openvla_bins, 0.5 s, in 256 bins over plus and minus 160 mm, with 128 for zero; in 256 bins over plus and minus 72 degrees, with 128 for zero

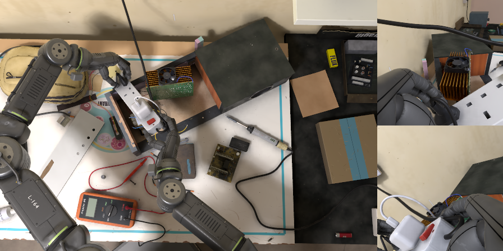R -97 1 1000, -68 -56 47, 71 -67 22, 44, tips 9 17 104, 18 75 105, 3 73 106, -10 62 102, -23 63 92. L -193 -132 1082, 39 60 70, -77 63 -11, 26, tips 13 -20 105, 18 -59 105, 3 -59 105, -10 -60 103, -23 -61 92. Camera 1191, 0 -19 -98

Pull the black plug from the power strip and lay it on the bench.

128 128 128 128 128 128 93 128 128 128 128 128 128 128 128 128 128 128 128 128 128 128 129 127 128 128 128 128 44 128 120 128 128 135 128 128 128 128 128 131 127 128 135 128
